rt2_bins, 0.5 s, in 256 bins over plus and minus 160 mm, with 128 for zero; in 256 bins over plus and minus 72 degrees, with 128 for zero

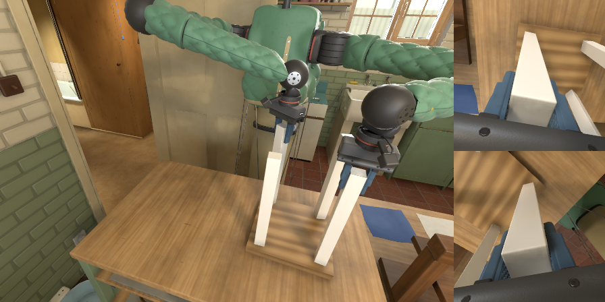R 542 156 343, 0 0 -100, -51 -86 0, 36. L 723 373 344, 0 0 -100, 0 -100 0, 36. Camera 1242 252 700, -78 -34 -53, -41 91 3

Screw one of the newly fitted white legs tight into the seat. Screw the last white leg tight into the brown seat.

0 129 128 128 129 128 175 116 128 128 128 128 128 176 106
